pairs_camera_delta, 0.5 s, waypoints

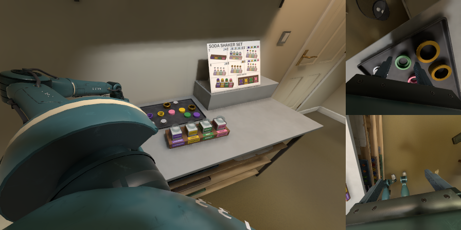R 522 161 169, 0 77 64, 59 52 -62, 110. L -300 23 720, 1 77 64, 42 -59 70, 58. Base. Head 54 40. Camera 512, 0 -77 -64

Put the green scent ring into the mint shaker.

R: position x=+0 y=+0 z=+0 | L: position x=+1 y=+5 z=+4 rotation rx=+0.1 ry=+0.2 rz=-0.2 grip=-28 | head pan=-0.1 tilt=+0.0
